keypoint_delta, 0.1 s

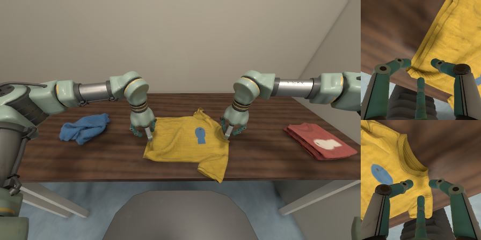R 222 404 387, 0 100 8, 47 7 -88, 39, tips 0 -27 147, 24 14 147, -24 14 147. L -152 407 377, 0 100 5, 50 -4 86, 48, tips 0 33 146, 28 -16 146, -28 -16 146. Base. Head 0 40. Camera 1292, 0 65 76, 100 0 0

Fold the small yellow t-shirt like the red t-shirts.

R500520479497504489504498482t500499500i500500500m500500500 L504519486497503487502499495t500500500i500500500m500500500
